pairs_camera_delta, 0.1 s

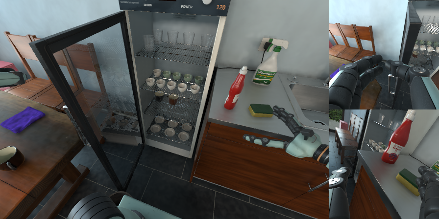R 418 63 608, -46 -41 79, 79 -60 15, 152, tips 0 -92 177, 15 90 178, -15 90 178. L -418 -89 397, -3 -28 96, 100 -3 2, 5, tips 0 14 177, 15 -13 178, -15 -13 178. Camera 898, 0 -74 -68

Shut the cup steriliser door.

R: position x=+0 y=+0 z=+0 | L: position x=-39 y=-11 z=+32 rotation rx=-3.5 ry=+1.5 rz=+2.0 grip=+1 thumb thumb_x=+0 thumb_y=+1 thumb_z=+1 index index_x=+0 index_y=+0 index_z=+0 middle middle_x=+0 middle_y=+0 middle_z=+0
